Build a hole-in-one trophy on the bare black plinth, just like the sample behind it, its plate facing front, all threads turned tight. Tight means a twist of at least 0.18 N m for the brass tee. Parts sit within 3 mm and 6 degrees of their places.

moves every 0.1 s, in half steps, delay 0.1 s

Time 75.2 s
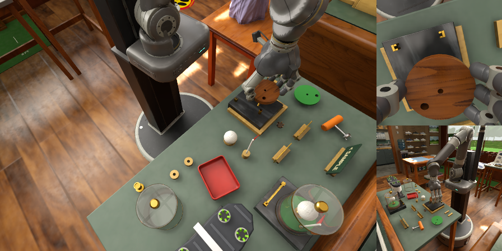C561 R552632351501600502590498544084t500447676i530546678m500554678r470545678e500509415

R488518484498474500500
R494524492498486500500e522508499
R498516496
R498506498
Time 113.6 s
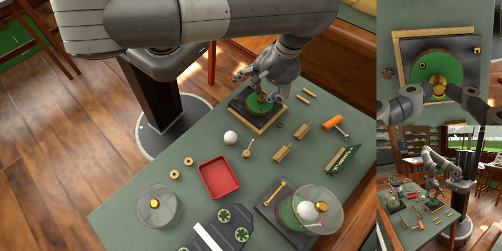C561 R551633348494600505442493581013t500480675i530598676m500517678r470595676e459549326

R500506500
hold
R500500500
hold
R500500500
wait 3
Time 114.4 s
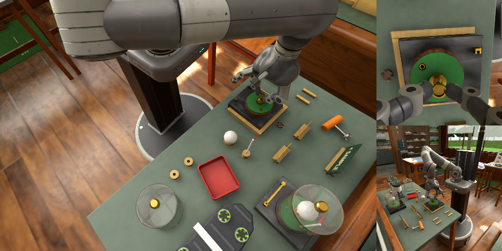C561 R551634348494600505442493581013t500481675i530598676m500517678r470595676e460549326

R500500500500534500500
R500500500500570500500
R498500500500584500500e491458530
R498500498500590500500e491440544
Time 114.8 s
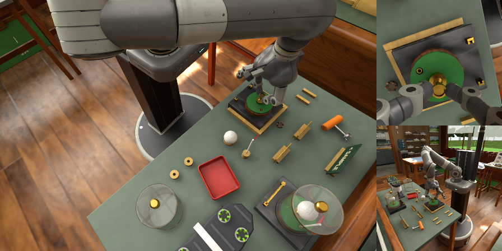C561 R551634348496600507481493598013t500481675i530598676m500517678r470595676e458545329

R498500500500594500500
R498502500500594500500
R498500500500592500500
R498500500500592500500e484488514
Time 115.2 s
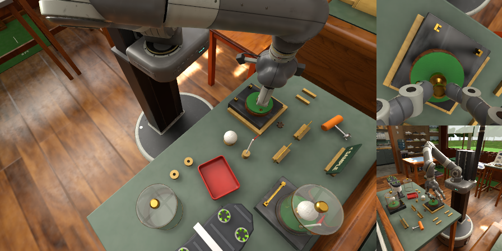C561 R551634348500600507543493590013t500481675i530598676m500517678r470595676e456539333

R498500500500590500500
R498500500502590498500
R498500502500590498500e489478524
R498500502500590500500
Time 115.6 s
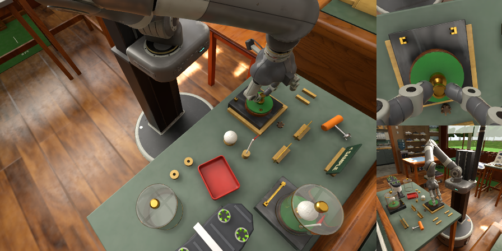C561 R551634348506600505595493532013t500481675i530598676m500517678r470595676e453534339

R500502502502590500500
R500500502500590500500
R500500502500590500500e509468536
R500502502500592500500
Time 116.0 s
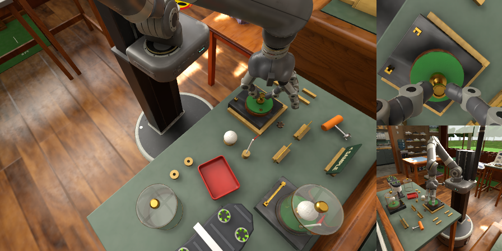C561 R551634348507600500592493462013t500481675i530598676m500517678r470595676e454526347

R500500502500594500500
R500500502500596500500e523464545
R500500502500598498500
R500500502500600498500
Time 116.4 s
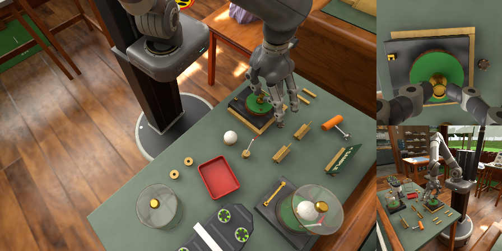C561 R551634348506600495550493414013t500481675i530598676m500517678r470595676e458520355

R502500502500600500500e539470551
R502500502500602500500
R502500500500606500500e541476547
R502500500500608500500
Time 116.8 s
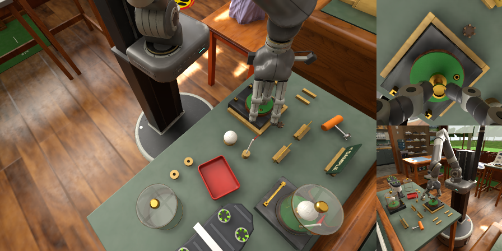C561 R551634349500600492463493407013t500481675i530598676m500517678r470595676e469512369

R502502500500612500500e537488531
R502500500500610500500
R502500500500608500500e526496513
R502500500498608500500
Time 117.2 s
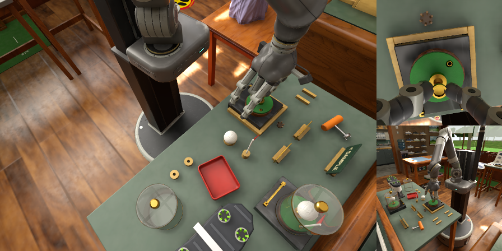C561 R551634349494600495410493458013t500481675i530598676m500517678r470595676e475510374

R500502498498610500500e518500506
R500502498500586500500
R500500498500550500500
R500500500500528500500
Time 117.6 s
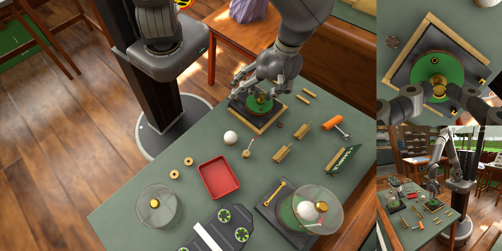C561 R551634348492600500405493531013t500481675i530598676m500517678r470595676e479510376

R500500500500522500500i500499500m500476489r500499500
R500500500500520500500
R500502500500520500500
R500502500500522500500i500498501e517494526
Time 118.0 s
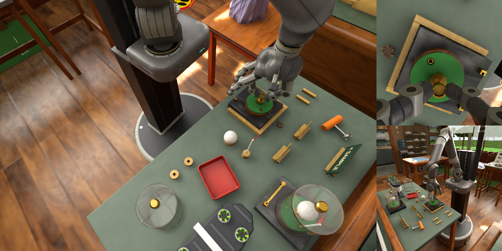C561 R551634348492600501412493546013t500481675i530596676m500517678r470594676e480510377

R500500500500518500500e521492534
hold
hold
hold
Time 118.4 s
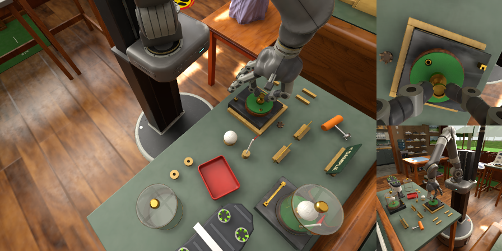C561 R551634348492600502416493553013t500481675i530595677m500517678r470594676e483509381

hold
Rt500507497m500488495
Rt500501500m500499500
Rt500498500m500501500
Rt500497500m500502500
Rt500496500m500503500
Rt500495500i500509496m500505500r500509496
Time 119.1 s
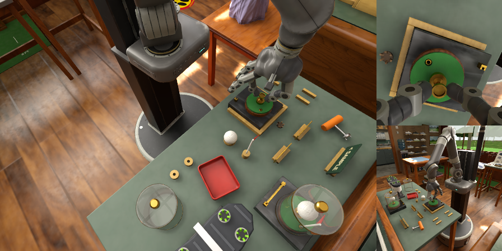C561 R551634348492600502415493553017t500479676i530595677m500519678r470594676e483509381

Ri500517491m500505500r500516491
Ri500521487r500517491
Rt500499500i500518488r500516490
Ri500514489r500513491
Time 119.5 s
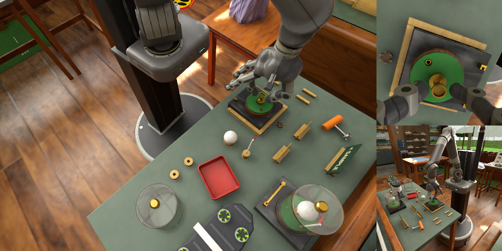C561 R551634348492600502415493553027t500474676i530612667m500524678r470610668e483509381

R500500500500482500500i500509492r500512491
R500500500500448498500i500506495r500509493
R500500500500422498500
R498500502500408498500r500502498
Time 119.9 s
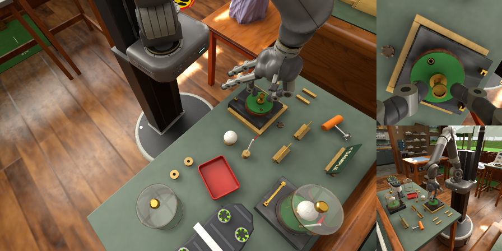C561 R551634348493600500407493536027t500474676i530623659m500524678r470623659e482508381

R500500502500400498500
R500498502500400500500e486496504
R498500500500402500500
R498500498502402498500
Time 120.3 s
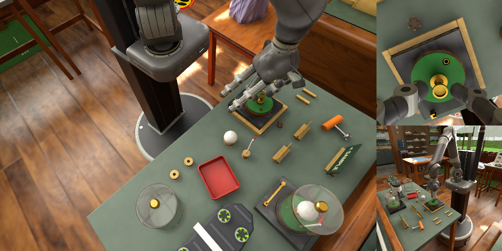C561 R551634349495600495407494463027t500474676i530625657m500524678r470624657e480508383

R500500500502402498500e484498500
R498500502502404500500
R498500500502404500500e482502488
R500500500502402500500
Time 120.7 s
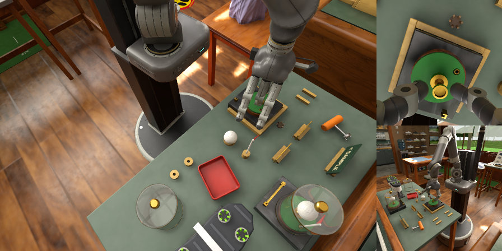C561 R551634349500600495459495409027t500474676i530625657m500524678r470625657e477507383

R498500498500400500500e475508469
R498498498500398500500
R498498498502396502500
R500500500502394502500e467526435
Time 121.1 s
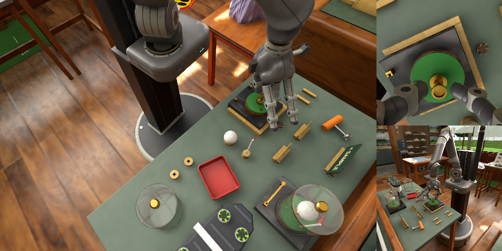C561 R551634348504600497545496411027t500474676i530625657m500524678r470625657e470510374

R500500500500394502500
R500500498500394502500
R500500500500396502500e475536435
R500500500500398502500
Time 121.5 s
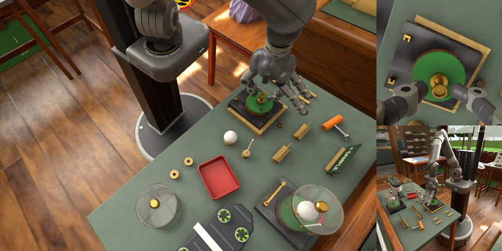C561 R551634348503600500596497474027t500474676i530625657m500524678r470625657e463517359

R500500498500398502500
R502500500500398502500
R502500500498398502500
R500500500498400502500e495528464
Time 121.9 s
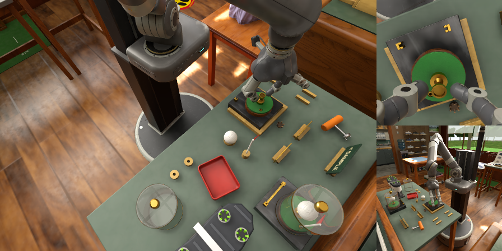C561 R551634348501600502586498551027t500474676i530625657m500524678r470625657e460524349

R500500502498400502500
R502500500498402500500
R500500500498402500500
R500500500498402500500e495524474
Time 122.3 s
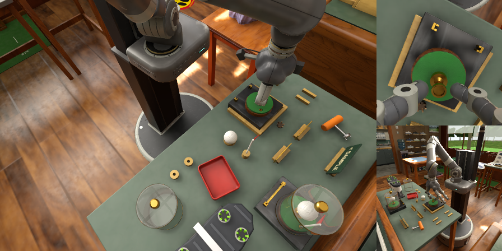C561 R551634348500600501534499594027t500474676i530625657m500524678r470625657e459528344

R500500500498404500500
R500500500498410500500
R500500502500420500500t500502500m500497500
R500500500500448500500t500505500m500494500
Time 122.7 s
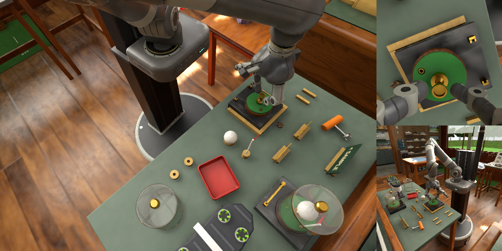C561 R551634348500600500454500589027t500474676i530625657m500524678r470625657e457534338

hold
Rt500504500m500494500
Rt500504500m500494500
Rt500504500m500499499
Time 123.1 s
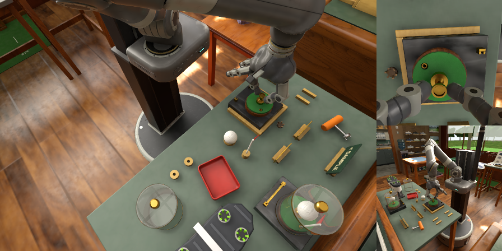C561 R551634348500600500441500581018t500478676i530625657m500519678r470625657e457534338

R500500500500500500500t500502499m500495498r500499501
Rt500505498i500497503m500489496r500494505
R500500500500502500500t500508497i500492506m500484494r500493506
R500500500500528500500t500508497i500491508r500492506e500500502
R500500500500560500500t500509497i500492506m500485494r500492506
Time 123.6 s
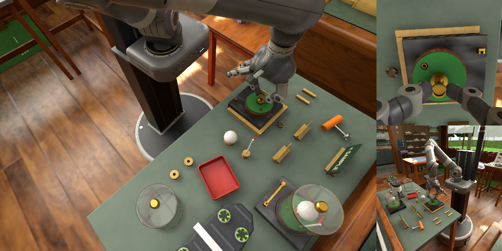C561 R551634348500600500444500583014t500480676i530619662m500517678r470619661e457534338

R500500500500582500500i500492506r500492506
R500500500500594500500i500492506r500492505e508480518
R500498500500598500500i500492505r500492505
R500500498500598500500i500492505r500492505
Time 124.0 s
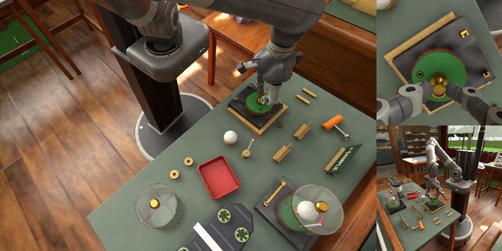C561 R551634348500600500507500600014t500480676i530611668m500517678r470610668e459529343

R500500500500598500500i500495503r500492505
R500498500500598500500i500494503r500492505e507478526
R500500500500600500500r500492504
R500500500500602500500
